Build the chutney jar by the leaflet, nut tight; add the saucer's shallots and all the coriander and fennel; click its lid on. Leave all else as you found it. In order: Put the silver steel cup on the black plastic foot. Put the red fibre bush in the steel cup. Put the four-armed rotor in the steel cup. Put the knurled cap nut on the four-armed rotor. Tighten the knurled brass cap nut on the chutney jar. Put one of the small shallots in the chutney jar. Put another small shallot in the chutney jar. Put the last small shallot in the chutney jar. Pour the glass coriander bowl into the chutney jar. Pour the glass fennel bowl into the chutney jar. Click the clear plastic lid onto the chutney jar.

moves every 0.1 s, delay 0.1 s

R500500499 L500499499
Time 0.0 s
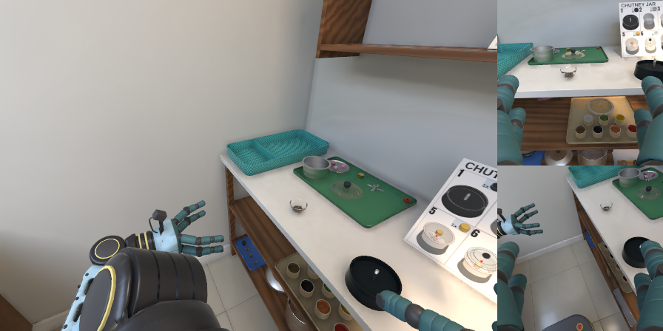C531 R549554273478550584597516516112t519434631i519566631m481566631r481434631e604579191 L478608352588507548548505412111t519566631i519434631m481434631r481566631e444612252 E559531

E490501
E466505
E432511
E398516
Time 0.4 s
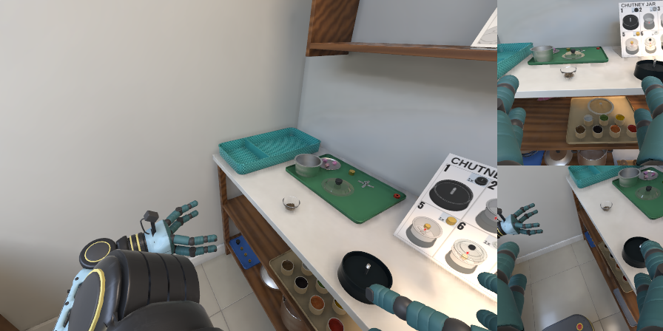C532 R544553277469550581595516526112t519434631i519566631m481566631r481434631e607578202 L465607349582507557557505418111t519566631i519434631m481434631r481566631e442612245 E553532

E375519
E368520
L500500499 E378519
E405515
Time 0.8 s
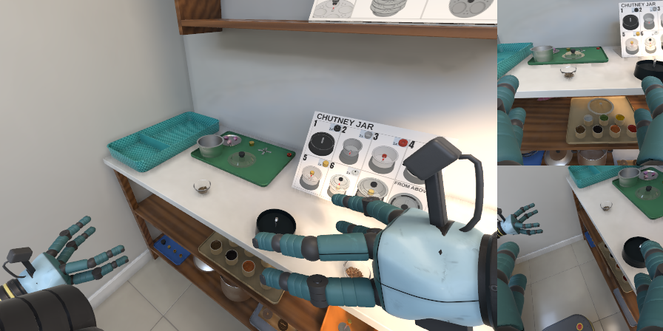C536 R518552290437550560574516565112t519434631i519566631m481566631r481434631e608577250 L416606320549507587587505451111t519566631i519434631m481434631r481566631e440610216 E527536

E442509
hold
hold
hold
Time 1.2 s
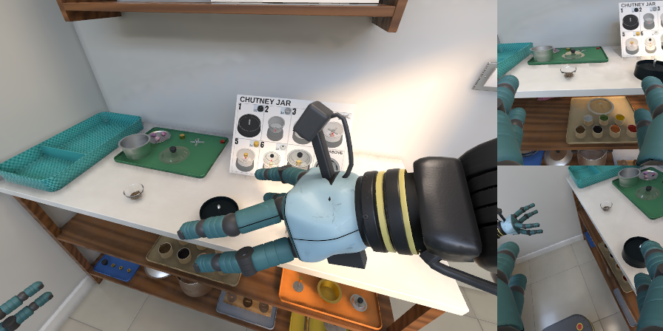C538 R501551292424550541555516582112t519434631i519566631m481566631r481434631e598576276 L395605294524507597597505475111t519566631i519434631m481434631r481566631e446609200 E512538

hold
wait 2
R513498505500502499500
R528496512500505498500
R549495521499511496500
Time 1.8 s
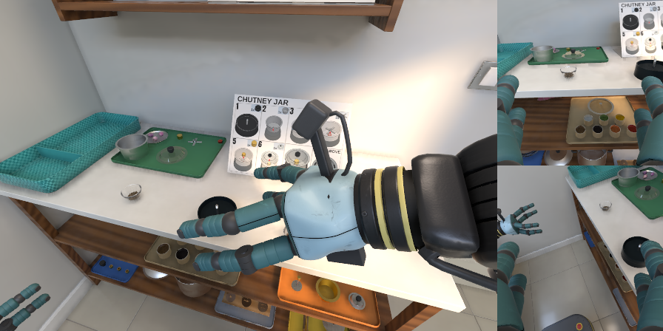C538 R503551293424550541555516582112t519434631i519566631m481566631r481434631e599576277 L395605294524507597597505475111t519566631i519434631m481434631r481566631e446609200 E512538

R565495528499517494500
R575497533498522492500
R580500536497524491500
R581505536496525491500e532496466
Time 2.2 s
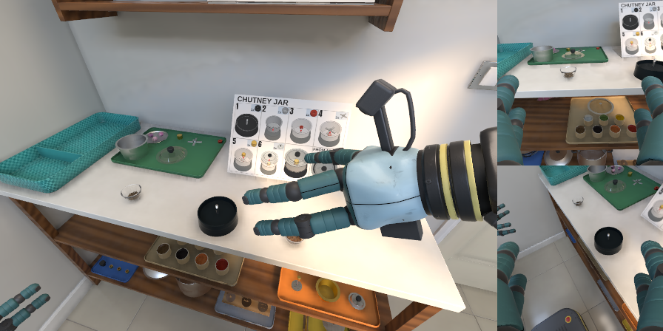C538 R521550301435555552569514571112t519434631i519566631m481566631r481434631e608575269 L395605294524507597597505475111t519566631i519434631m481434631r481566631e446609200 E512538

R581509537496525491500
R580516536495525491500
R580522536495526491500
R577529535494526492500
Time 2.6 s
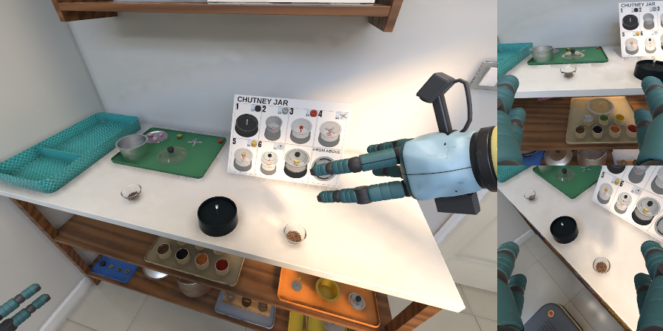C538 R549554315457563565587510548112t519434631i519566631m481566631r481434631e619575256 L395605294524507597597505475111t519566631i519434631m481434631r481566631e446610200 E512538

R575536534494526492500
R571544533493525493500
R567552531493525493500
R561560528493525493500
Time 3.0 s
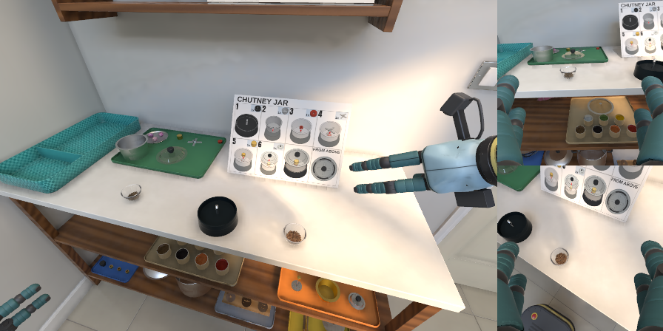C538 R571566325479570568597506524112t519434631i519566631m481566631r481434631e624576246 L395605294524507597597505475111t519566631i519434631m481434631r481566631e446610200 E512538

R555565525493524494500
R545564520494521495500
R535558515495516496500
R524545510
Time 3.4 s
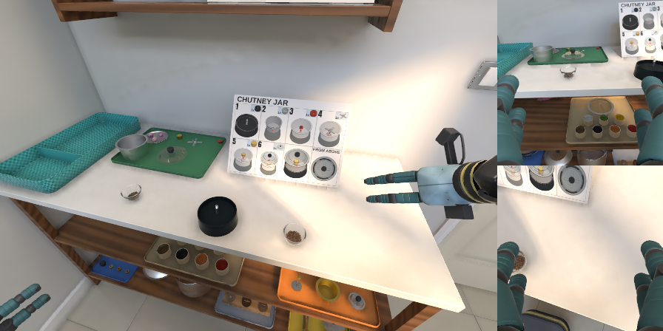C538 R586583332496575566600502503112t519434631i519566631m481566631r481434631e625578241 L395605294524507597597505475111t519566631i519434631m481434631r481566631e446610200 E512538

R515532506498506498500
R508519503e499507496
hold
hold
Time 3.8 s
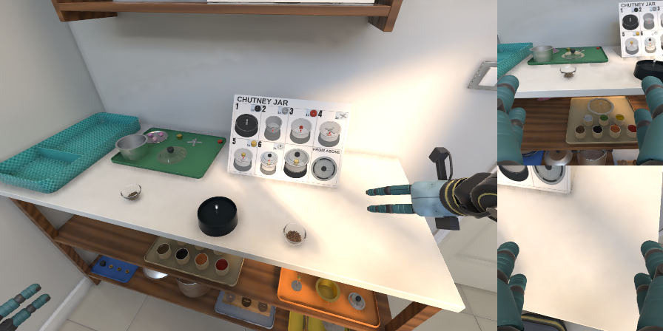C538 R591593334502577564600500496112t519434631i519566631m481566631r481434631e625580238 L395605294524507597597505475111t519566631i519434631m481434631r481566631e446609200 E512538

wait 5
R499499499
hold
hold
L500500500t500488500i500512500m500512500r500488500
L500499501
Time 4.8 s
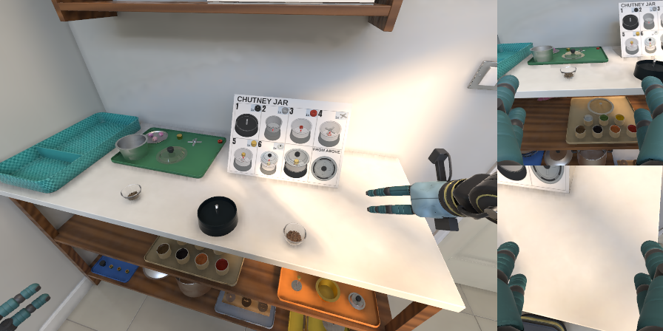C538 R591594334502577564600500496112t519434631i519566631m481566631r481434631e625581238 L395605294524507597597505475111t519566631i519434631m481434631r481566631e446609200 E512538

Lt500489500i500511500m500511500r500489500
Lt500489499i500510499m500510499r500490499
Lt500489500i500511500m500511500r500489500
Lt500489500i500511500m500511500r500489500
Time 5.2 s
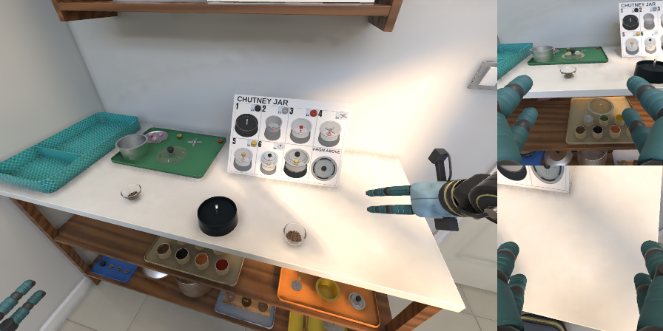C538 R591594334502577564600500496112t519434631i519566631m481566631r481434631e625581238 L395605294524507597597505476081t519548631i519450631m481450631r481550631e445610200 E512538

Lt500488500i500512500m500512500r500488500
Lt500488500i500511500m500511500r500488500
Lt500488500i500512500m500512500r500488500
Lt500490500i500512500m500512500r500488500
